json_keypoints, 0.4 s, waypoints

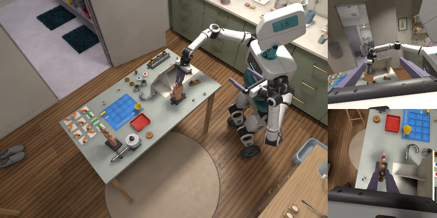R 651 -107 198, 30 18 -94, 53 -85 0, 22. L 326 146 472, 38 -92 -11, -92 -38 -2, 128. Base. Camera 871 992 1526, -4 -56 -83, -98 18 -7
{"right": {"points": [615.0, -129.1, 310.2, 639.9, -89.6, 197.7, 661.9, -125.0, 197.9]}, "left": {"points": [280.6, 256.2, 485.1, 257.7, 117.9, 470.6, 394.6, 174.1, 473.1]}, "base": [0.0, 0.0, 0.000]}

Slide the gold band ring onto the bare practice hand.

{"right": {"points": [614.6, -130.0, 300.0, 645.6, -98.8, 187.9, 656.2, -115.8, 187.9]}, "left": {"points": [280.7, 256.1, 485.0, 257.8, 117.7, 470.6, 394.7, 174.0, 473.0]}}
